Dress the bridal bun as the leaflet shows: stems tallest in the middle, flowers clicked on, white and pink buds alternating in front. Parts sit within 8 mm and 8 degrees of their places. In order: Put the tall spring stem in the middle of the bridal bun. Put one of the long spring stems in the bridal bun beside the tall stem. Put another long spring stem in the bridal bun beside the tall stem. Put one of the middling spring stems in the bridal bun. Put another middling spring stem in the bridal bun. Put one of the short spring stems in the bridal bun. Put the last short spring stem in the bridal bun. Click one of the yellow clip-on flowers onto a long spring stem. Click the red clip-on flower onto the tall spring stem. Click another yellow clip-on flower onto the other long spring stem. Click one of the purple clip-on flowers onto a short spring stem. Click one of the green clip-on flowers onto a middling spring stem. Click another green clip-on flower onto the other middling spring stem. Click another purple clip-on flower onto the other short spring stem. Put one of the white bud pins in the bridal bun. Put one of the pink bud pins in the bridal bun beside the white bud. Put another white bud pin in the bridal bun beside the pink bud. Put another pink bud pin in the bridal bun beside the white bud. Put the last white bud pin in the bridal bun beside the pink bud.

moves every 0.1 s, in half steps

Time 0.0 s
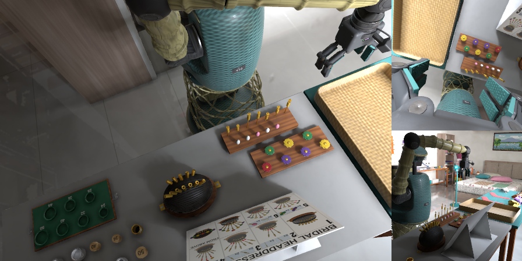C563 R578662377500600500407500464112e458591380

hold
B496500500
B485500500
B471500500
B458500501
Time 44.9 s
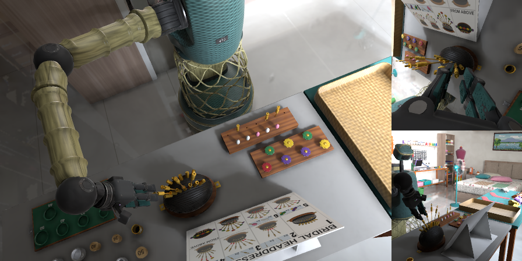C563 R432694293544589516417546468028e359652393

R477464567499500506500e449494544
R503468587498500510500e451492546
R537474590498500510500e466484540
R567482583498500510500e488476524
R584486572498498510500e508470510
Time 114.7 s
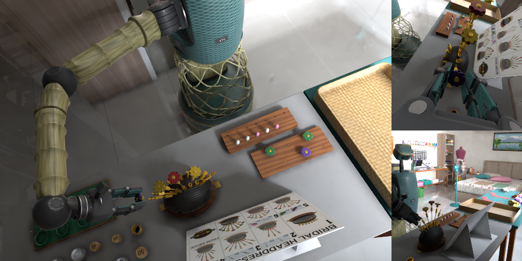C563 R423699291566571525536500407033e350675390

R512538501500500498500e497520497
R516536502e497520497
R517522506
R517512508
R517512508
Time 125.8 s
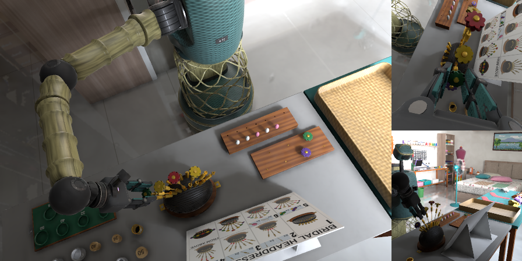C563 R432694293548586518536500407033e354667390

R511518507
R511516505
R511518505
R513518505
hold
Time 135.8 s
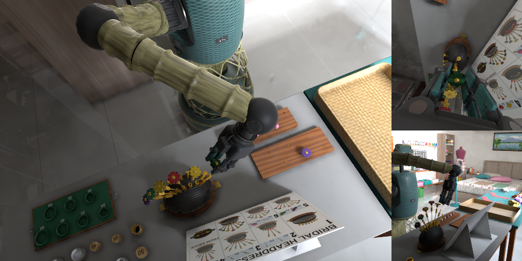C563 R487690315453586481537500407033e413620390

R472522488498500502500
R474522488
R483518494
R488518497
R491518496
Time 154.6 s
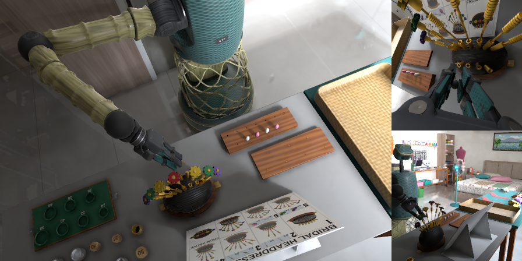C563 R447713325561574473421556474014e324668423

R411508457490508471500
R423512458492508474500e460622534
R441516462492506480500e477594521
R470518471494504488500e492548506
R498514481
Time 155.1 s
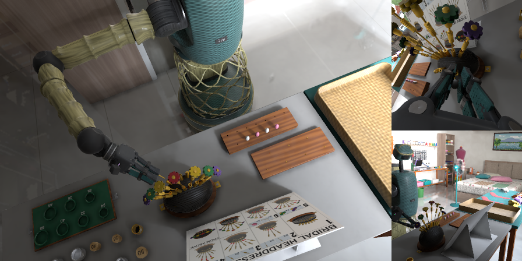C563 R428717314573558464433569474014e314695430

R512506492
hold
hold
hold
hold
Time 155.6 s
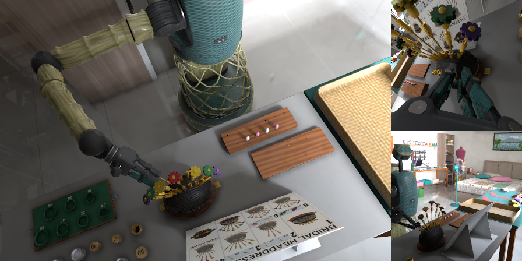C563 R429718313573558464432569474014e315693429

hold
hold
R494506499
hold
R500500500
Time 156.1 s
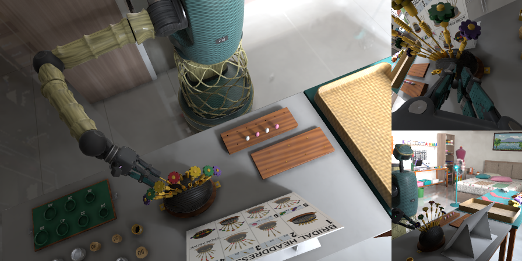C563 R429719313573558464433569474014e314694429

hold
hold
R506500501
R508504502500502500500
R508506500
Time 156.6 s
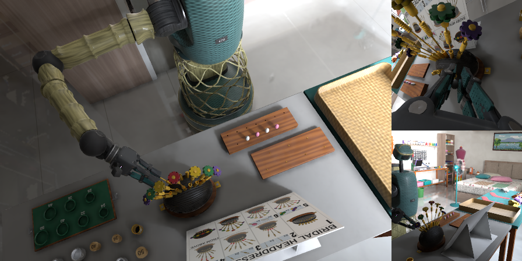C563 R430719313573558463432569475014e315694429

R506506499
R505504497
R507506497500500498500
R509504496
R509504498
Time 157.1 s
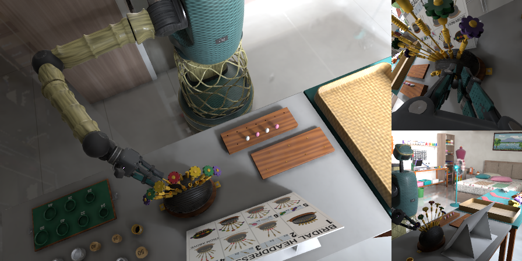C563 R431721312573557463433570475014e315692428

R509504498
R507504497
R507504497
R509506498
R507504497
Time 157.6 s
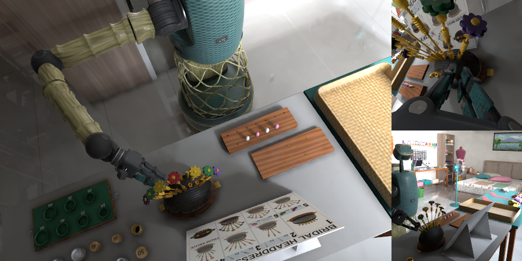C563 R433722311573557463433570475014e316690427

R502500500
hold
hold
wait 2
R502500500
R502500500500500500510
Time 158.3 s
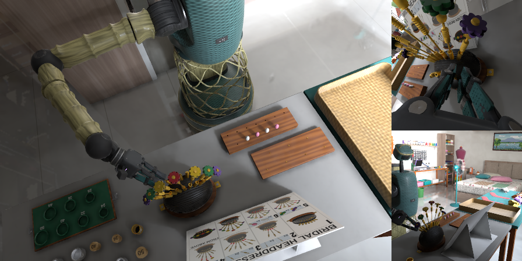C563 R433722311573557463433570475014e316691427

R502500500500500500506
hold
hold
R497494503
R481482512
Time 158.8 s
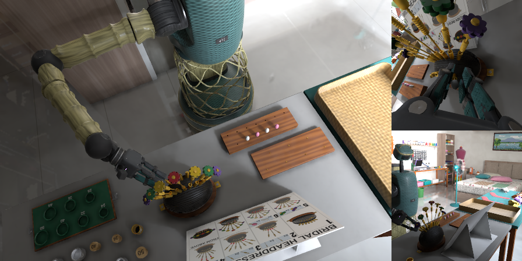C563 R433722311573557463433570475021e316691427

R469470520
R481462529501498504500
R508460537504496509509
R548458544504496517500e512464482
R579460551507494524500
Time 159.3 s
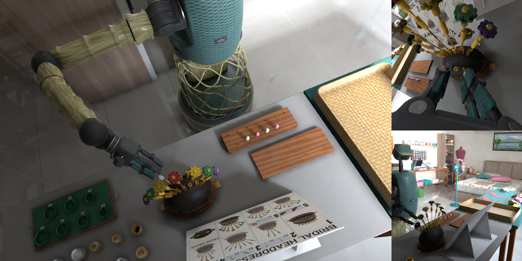C563 R431712319570563466429566475030e315693429

R599470553508492526500
R605476551508492526500
R608484549508492528500
R605492544508492526500e568398452
R601500541509492525500e576404454
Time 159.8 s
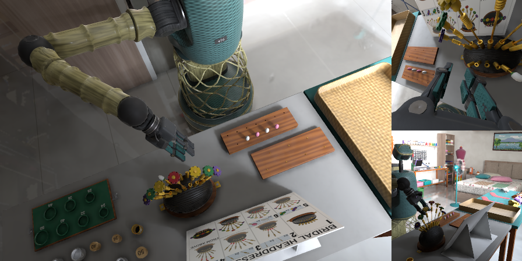C563 R462707334552582477415546474030e331661416

R596504540509492525500e586406454
R590508537509494525500e599408453
R591514535509494525500e611412453
R602516539509492525500e621416454
R606516540508492526500e629424455
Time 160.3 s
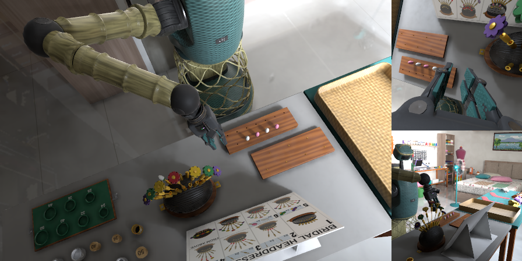C563 R489710344531594487408527471030e359636403

R600522537509492525500e635438457
R596528536509492525500e638448461
R596532536509492525500e641460464
R596536536509492525500e643472467
R591544531509494525500e642484469
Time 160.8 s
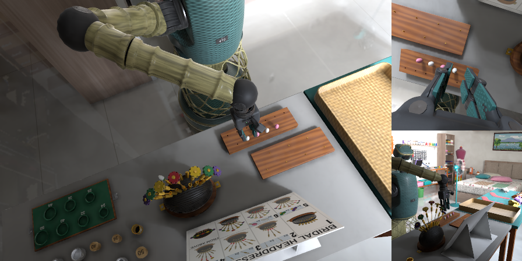C563 R515719354508600497406507466030e398622392

R580548526507494522500e627496471
R553548520503496513500e587506479
R526540510501498504500
R507520504
hold
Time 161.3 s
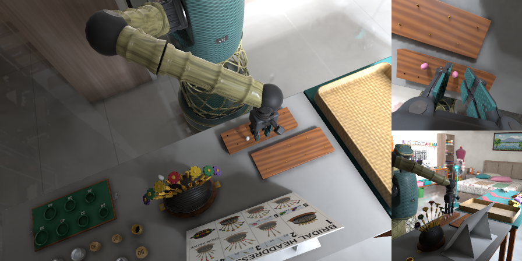C563 R525729357499600500407499463030e419623387

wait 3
R500500500
hold
R500498500
hold
hold
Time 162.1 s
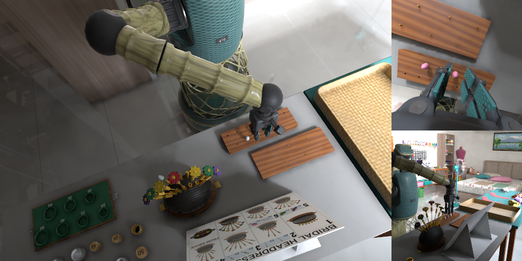C563 R525728357500600500407500463030e419623387

R500504500
R500524498
R500546498
R500552498e512520482
R500546500e510520484
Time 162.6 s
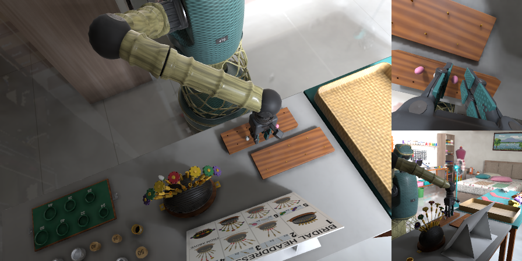C563 R525736357500600500407500464030e421626385

R500526500e508512492
Re502504498
hold
R500500502500500500470
hold
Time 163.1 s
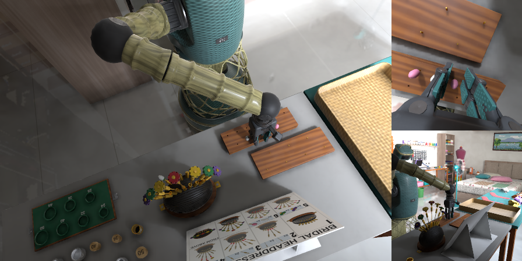C563 R525740357500600500407500464028e421627384

R502500500
hold
hold
hold
R500474500
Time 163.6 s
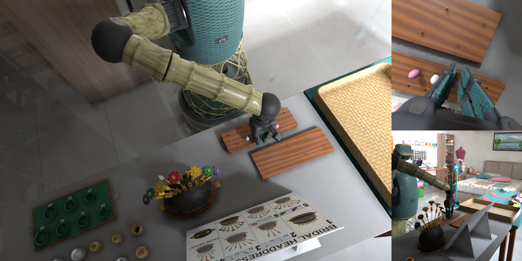C563 R525739357500600500407500463014e422627384

R498446500
R488424497497500497500e464474523
R475420492494502492500e443476526
R449426480490504488500e413480532
R426434473487504485500e387488536
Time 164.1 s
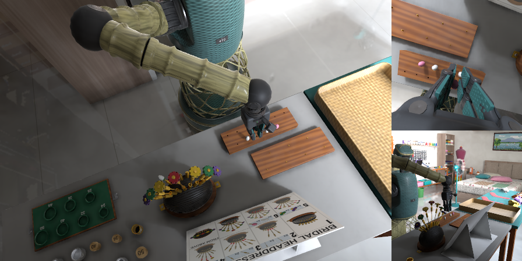C563 R517720353507600494406504465014e409621390

R411446466486504482500e373500537
R404458464486504482500e370512538
R402470462486504482500e370524538
R402476462486504482500e376534540
R401478459486504482500e378544542
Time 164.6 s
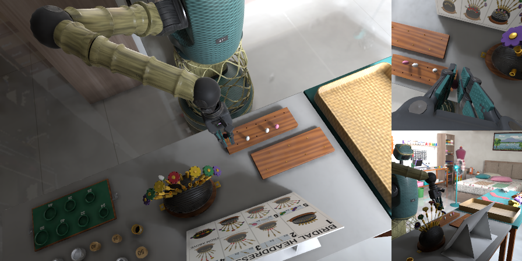C563 R491710343524595480407516467014e374626401

R398482461486506482500e380556543
R401486459486506482500e384564543
R401490459486504482500e390574543
R401494457485504484500e396584544
R399496457485504484500e402594544
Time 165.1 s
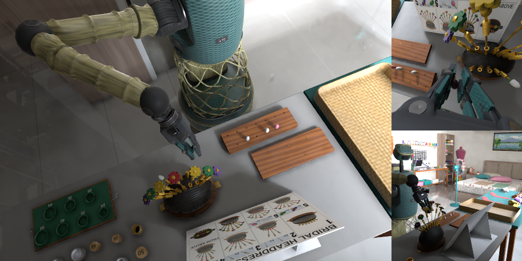C563 R466707333537587468409527468014e342645413

R401500455486506482500e408604545
R403502456486506482500e417612543
R410510455487504485500e431622534
R422516456489504487500e449610525
R453522463494504492500
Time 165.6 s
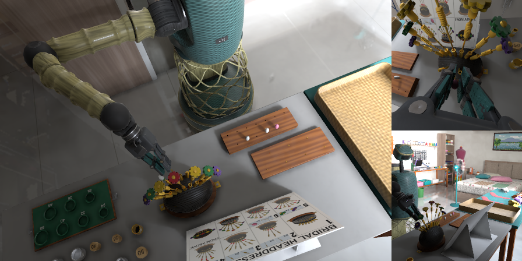C563 R439710319549575455413537468014e321676423

R485520474497502497500
R503512488
R509502498
hold
hold
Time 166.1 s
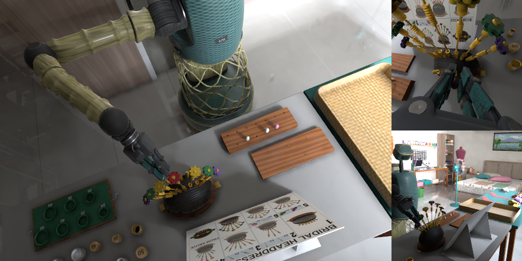C563 R439712317549574454413537468014e321677423

hold
hold
R496502499
hold
R502498502
